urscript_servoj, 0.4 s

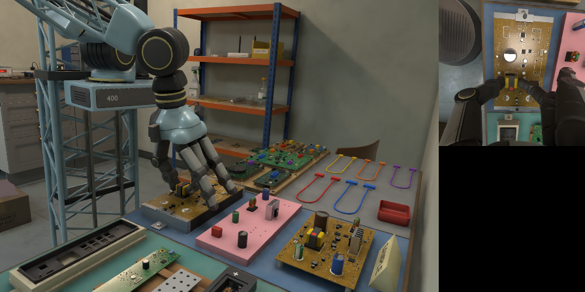R joints 70 64 70 119 115 -55 -154, 596 -126 56, 1 18 -98, 98 18 4, 20, tips 0 -24 175, 30 103 174, 0 20 177, -30 96 176. Torso joints 496. Camera 1084 -544 315, -66 71 -26, 72 69 5
servoj([1.2154, 1.1203, 1.2246, 2.0788, 1.9994, -0.9531, -2.6952])
rq_move(221)
set_thumb([0.000, -0.024, 0.175])
set_index([0.030, 0.103, 0.174])
set_middle([0.000, 0.020, 0.177])
set_ring([-0.030, 0.096, 0.176])
set_torso([0.496])

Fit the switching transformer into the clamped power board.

servoj([1.2097, 1.1283, 1.2127, 2.0775, 1.9873, -0.9457, -2.6908])
rq_move(248)
set_thumb([0.000, 0.006, 0.162])
set_index([0.030, 0.109, 0.170])
set_middle([0.000, -0.023, 0.154])
set_ring([-0.030, 0.096, 0.175])
